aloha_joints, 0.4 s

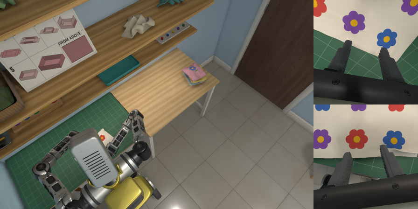R joints 68 32 -106 132 -152 85 84, 332 -60 849, 47 11 -88, 38 -92 9, 49. L joints 92 10 -115 78 -82 67 -91, 468 22 858, -1 -1 -100, -40 92 0, 49. Torso joints 426. Base. Camera -280 -73 2303, 38 -32 -86, -68 -73 -3
[1.598, 0.182, -2.000, 1.369, -1.434, 1.161, -1.586, 0.45, 1.182, 0.556, -1.844, 2.307, -2.645, 1.486, 1.468, 0.45, 0.426, 0.000, 0.000, 0.000]

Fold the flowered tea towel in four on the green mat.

[1.543, 0.078, -1.966, 1.177, -1.405, 1.205, -1.885, 0.45, 1.083, 0.448, -1.799, 2.242, -2.760, 1.592, 1.681, 0.45, 0.426, 0.000, 0.000, 0.000]
